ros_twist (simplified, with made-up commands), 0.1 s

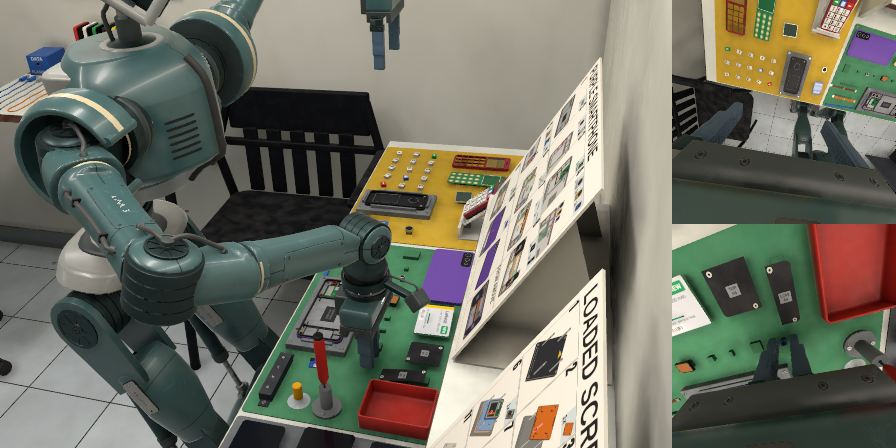R 454 -184 21, 0 -1 -100, -5 -100 1, 17. L 365 337 320, 0 0 -100, 0 -100 0, 110. Base. Camera 698 -992 759, -28 81 -51, 95 29 -7

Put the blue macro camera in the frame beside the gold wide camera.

right_twist: {linear: {x: 0.000, y: 0.000, z: 0.000}, angular: {x: 0.00, y: 0.00, z: 0.00}}
right_gripper: {position: 0.014}
left_twist: {linear: {x: 0.000, y: 0.000, z: 0.000}, angular: {x: 0.00, y: 0.00, z: 0.00}}
left_gripper: {position: 0.110}
cmd_vel: {linear: {x: 0.000, y: 0.000}, angular: {z: 0.00}}
